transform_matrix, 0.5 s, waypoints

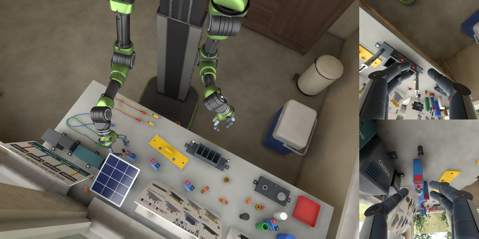R 609 -47 888, 6 58 -82, -99 11 0, 42, tips 0 -30 146, 12 29 147, -12 29 147. L 322 400 941, 21 16 -97, -49 87 3, 34, tips 0 26 146, 12 -25 147, -12 -25 147. Base. Camera 842 241 2175, -36 -5 -93, -33 94 8
right matrix: -0.088 -0.994 0.059 0.609 -0.810 0.106 0.576 -0.047 -0.579 0.003 -0.815 0.888; gripper: 0.042; thumb: 0.000 -0.030 0.146; index: 0.012 0.029 0.147; middle: -0.012 0.029 0.147
left matrix: -0.846 -0.491 0.210 0.322 -0.467 0.871 0.156 0.400 -0.259 0.034 -0.965 0.941; gripper: 0.034; thumb: 0.000 0.026 0.146; index: 0.012 -0.025 0.147; middle: -0.012 -0.025 0.147
base: 0.000 0.000 0.000

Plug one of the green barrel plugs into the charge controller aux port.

right matrix: -0.088 -0.994 0.064 0.616 -0.807 0.109 0.580 -0.009 -0.584 -0.001 -0.812 0.837; gripper: 0.043; index: 0.012 0.030 0.147; middle: -0.012 0.030 0.147
left matrix: -0.845 -0.491 0.211 0.322 -0.467 0.871 0.156 0.400 -0.261 0.033 -0.965 0.941
